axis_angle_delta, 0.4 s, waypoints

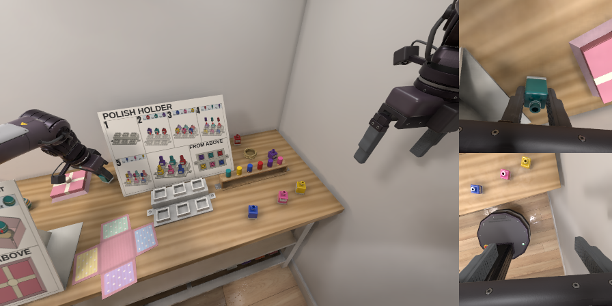R 352 -348 342, 0 0 -100, 0 -100 0, 110. L 663 385 41, 24 -10 -97, 39 92 0, 29. Base. Camera 138 -11 578, 73 -11 -68, -14 -99 0

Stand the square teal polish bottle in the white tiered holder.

right position: -0.1 0.0 0.1; rotation: 0.29 -0.96 -0.02 0.1
left position: 0.0 0.0 4.9; gripper: 0.0
